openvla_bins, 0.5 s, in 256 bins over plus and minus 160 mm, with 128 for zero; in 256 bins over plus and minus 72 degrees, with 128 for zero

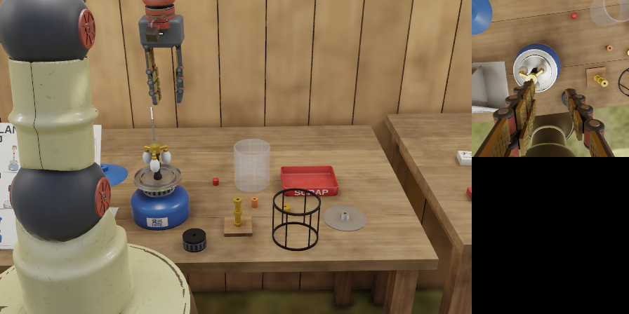R -159 -149 1297, 2 87 49, 100 2 -8, 39. Base. Camera 825, -1 -88 -48

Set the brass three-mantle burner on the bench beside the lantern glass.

101 128 124 128 128 128 76 128 128 128
